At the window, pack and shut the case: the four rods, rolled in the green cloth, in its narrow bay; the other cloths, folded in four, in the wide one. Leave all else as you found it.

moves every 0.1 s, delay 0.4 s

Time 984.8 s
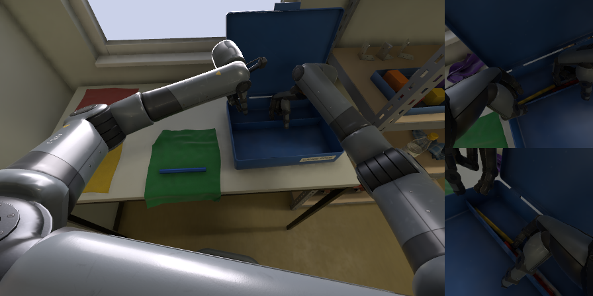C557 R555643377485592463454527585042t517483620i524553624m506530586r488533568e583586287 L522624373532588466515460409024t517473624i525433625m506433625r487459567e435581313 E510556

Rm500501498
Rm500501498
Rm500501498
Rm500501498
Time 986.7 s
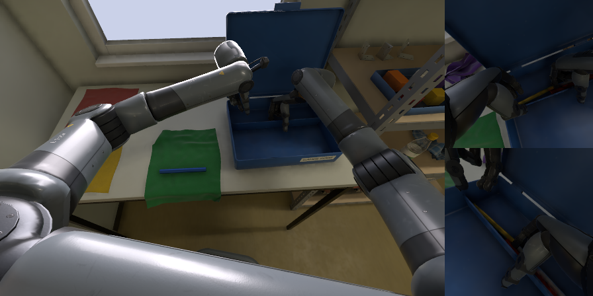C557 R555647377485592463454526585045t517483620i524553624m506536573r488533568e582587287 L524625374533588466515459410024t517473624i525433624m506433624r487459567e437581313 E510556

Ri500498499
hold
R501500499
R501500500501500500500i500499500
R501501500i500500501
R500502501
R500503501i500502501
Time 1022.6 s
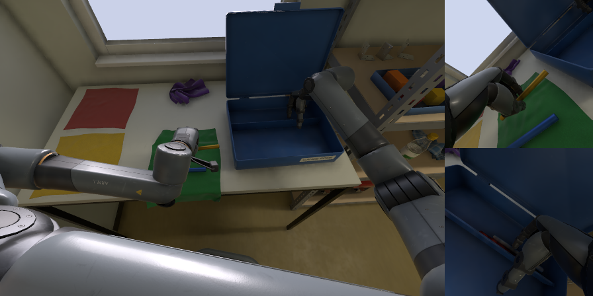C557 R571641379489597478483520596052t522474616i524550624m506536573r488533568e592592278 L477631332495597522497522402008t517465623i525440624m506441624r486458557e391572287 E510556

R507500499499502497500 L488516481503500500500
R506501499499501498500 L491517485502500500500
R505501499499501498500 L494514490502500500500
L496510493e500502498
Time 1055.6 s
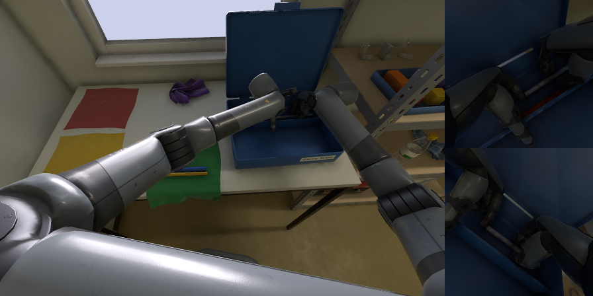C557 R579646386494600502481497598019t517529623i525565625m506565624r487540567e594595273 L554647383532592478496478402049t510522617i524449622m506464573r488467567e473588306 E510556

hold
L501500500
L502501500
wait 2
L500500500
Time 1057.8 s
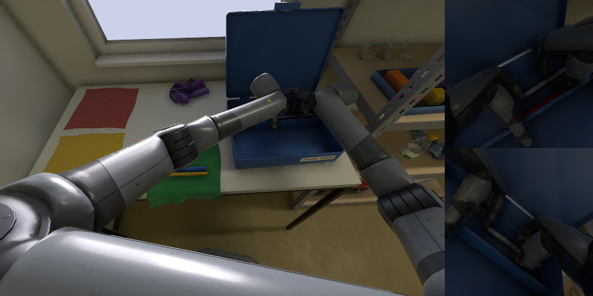C557 R579646386494600502481497598019t517529623i525565625m506565624r487540567e594595273 L556647384532592478496478402052t510525616i524450622m506464573r488467567e475587305 E510556

L501496500
L501495500t499503498i500502500
L501494500i500500501
L501494500t499503498i500498501
L501494500t500502499
L502495500
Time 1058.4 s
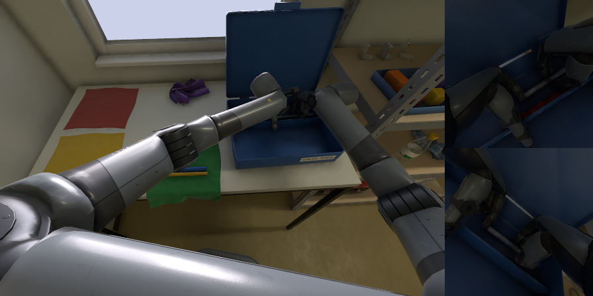C557 R579646386494600502481497598019t517529623i525565625m506565624r487540567e594595272 L556646384532592478496478402051t510525616i524451621m506464573r488467567e475587305 E510556

L502496500
hold
Li500499500
hold
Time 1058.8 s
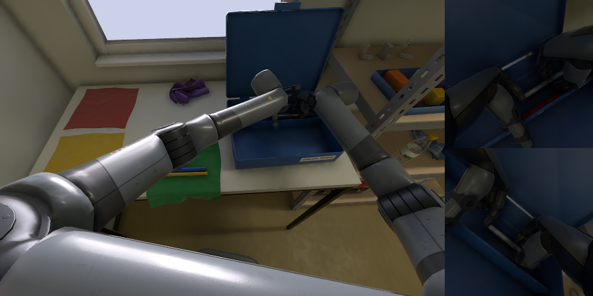C557 R579646386494600502481497598019t517529623i525565625m506565624r487540567e594595273 L556644384532592478496478402053t509528614i524451622m506464573r488467567e475587306 E510556

hold
L501499499
Rt500503500i499494499m500496500
Rt500504500
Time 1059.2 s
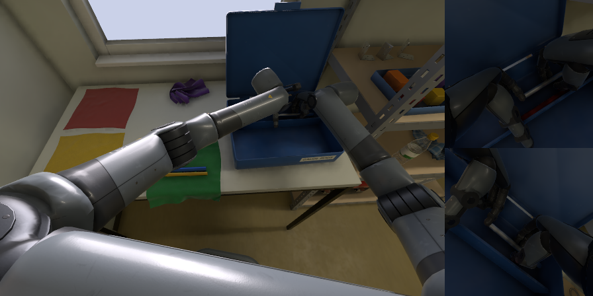C557 R579646386494600502481497598019t517529623i525565625m506565624r487540567e594595273 L556643384532592478496478402052t510526615i524451622m506464573r488467567e475586306 E510556

Ri499494500m500496501
Rt500503500i500501500m500495500
Rt500503501i500501500
Rm500499499
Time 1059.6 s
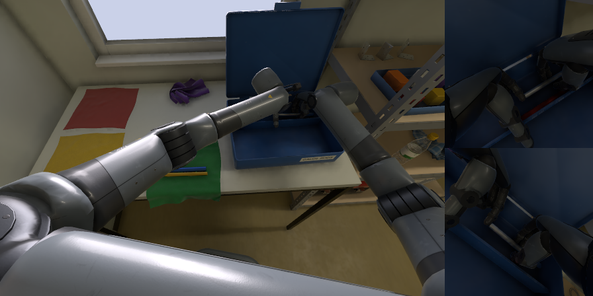C557 R579646386494600502481497598018t517529623i525564625m506564624r487540567e594595273 L556642384532592478496478402052t510526615i524452621m506464573r488467567e474587306 E510556

Rt500504500
Rt500502499i500497500m500497499
Rt501506497i500495498m500494498r500500497
Rt501507497m500493497
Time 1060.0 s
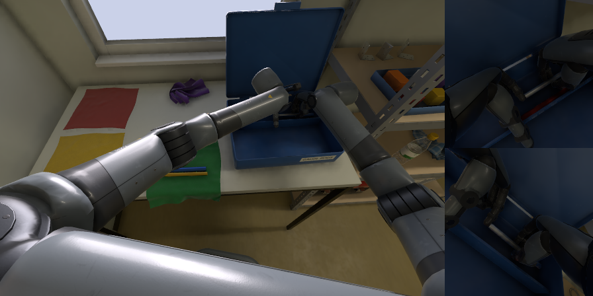C557 R579646386494600502481497598011t517533623i525561625m506560625r487540567e594595273 L556642384532592478496478402052t509526615i524452621m506464573r488467567e474587306 E510556

Rt501508498i500495499m500493498r500500497
Rr500500497
Rr500500497
Rr500500497
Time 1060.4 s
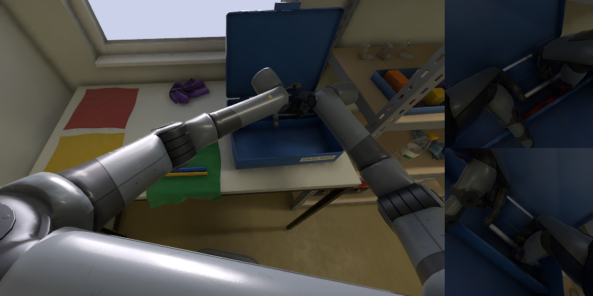C557 R579646386494600502481497598008t517535623i525561625m506560625r487540566e594595273 L556642384532592478496478402052t509526615i524452621m506464573r488467567e474587306 E510556

Rr500500497
hold
Rr500501497
hold
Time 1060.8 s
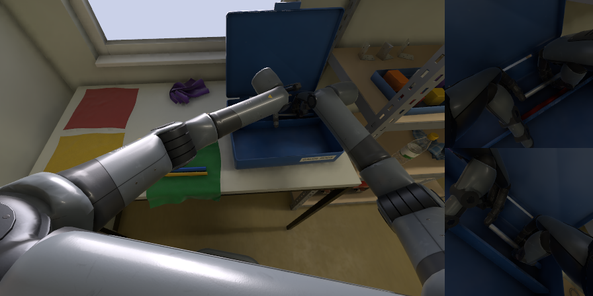C557 R579646386494600502481497598007t517535623i525560625m506559625r487540562e594595273 L556642384532592478496478402052t509526615i524452621m506464573r488467567e474587306 E510556

hold
Rm500494497r500501499
hold
L501500500
hold
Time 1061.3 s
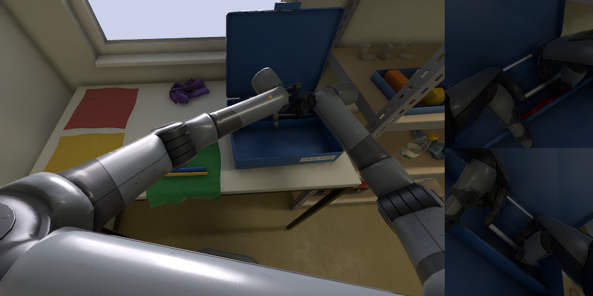C557 R579646386494600502481497598007t517535623i525560625m506558625r487541557e594595273 L556642384532592478496478402052t509526615i524452621m506464573r488467567e474587306 E510556

hold
L498499499
L494498498
L491498498
L491498498
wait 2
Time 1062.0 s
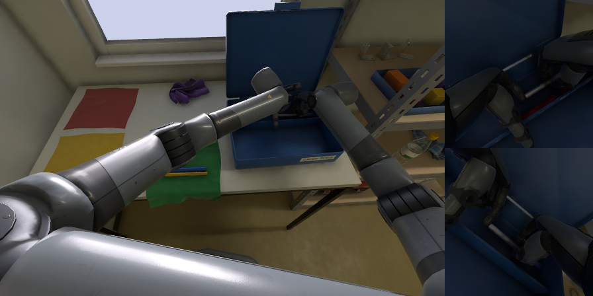C557 R579646386494600502481497598007t517535624i525559625m506558625r487542557e594595273 L556642383532592478496478402053t509527615i524451621m506464573r488467567e474587306 E510556

hold
R499494500500501499500 L497496499501501501500
R496488500501501497500 L493492497502501501500
R494481499501502496500 L487487495503502502500
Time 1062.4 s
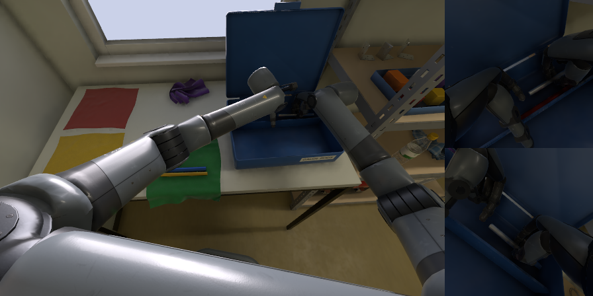C557 R579646386494600502481497598007t517535624i525559625m506558625r487542557e594595272 L553641383532592478496478402053t509527615i524451622m506464573r488467567e470589306 E510556

R493476497501502496500 L483483493503503502500
R493469496501503496500 L478481492504503503500
R491468494501503497500 L476480491504503503500
R484473490501503498500 L474479491504504503500
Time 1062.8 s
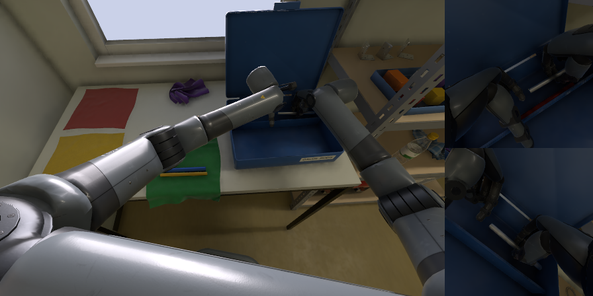C557 R578643386497600503482497598007t517535624i525559625m506558625r487542557e594595272 L551639382531593480495480402053t509527615i524450622m506464573r488467567e467590306 E510556

R476483486501502498500 L473480491503504503500e470502500
R470490484 L471482492503503504500e470500500
R468494483501500500500 L470484492503503504500
R468496483501500500500 L469487491503504503500
